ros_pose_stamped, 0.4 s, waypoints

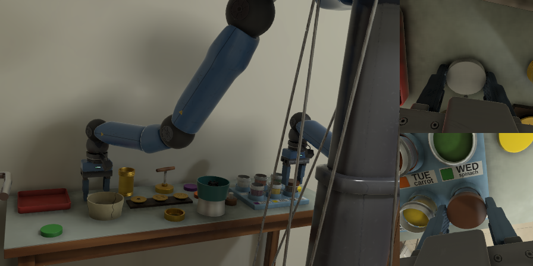R 438 -139 73, 2 0 -100, 23 -97 0, 55. L 432 568 15, 1 0 -100, 23 -97 0, 55. Base. Camera -794 512 488, 96 -22 -19, -21 -97 8
right_pose: {position: {x: 0.4383, y: -0.1390, z: 0.0730}, orientation: {x: 0.993, y: 0.116, z: 0.010, w: 0.001}}
right_gripper: {position: 0.0554}
left_pose: {position: {x: 0.4317, y: 0.5676, z: 0.0152}, orientation: {x: -0.993, y: -0.117, z: -0.004, w: 0.001}}
left_gripper: {position: 0.0548}
base: {forward: 0.0000, left: 0.0000, turn_left: 0.000}

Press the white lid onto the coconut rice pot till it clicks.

right_pose: {position: {x: 0.4379, y: -0.1395, z: 0.0722}, orientation: {x: 0.993, y: 0.117, z: 0.002, w: -0.001}}
right_gripper: {position: 0.0662}
left_pose: {position: {x: 0.4351, y: 0.5672, z: 0.0139}, orientation: {x: -0.993, y: -0.117, z: 0.002, w: 0.002}}
left_gripper: {position: 0.0448}
base: {forward: 0.0006, left: 0.0001, turn_left: 0.000}
